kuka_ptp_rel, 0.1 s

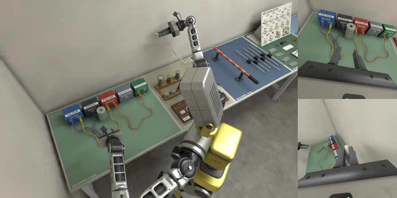R joints 82 51 -7 51 -94 96 -44, 555 -462 397, 71 61 -34, 65 -76 0, 12. L joints 112 73 -113 122 -105 33 25, 501 209 174, 68 -45 -58, -56 -83 0, 37. Torso joints 330. Base. Camera 39 552 1156, 31 -53 -79, -86 -51 1

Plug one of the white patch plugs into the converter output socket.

R: PTP_REL {A1 2.04, A2 0.05, A3 0.04, A4 0.34, A5 -0.62, A6 -2.24, A7 1.94}
R: GRIP(0.2)
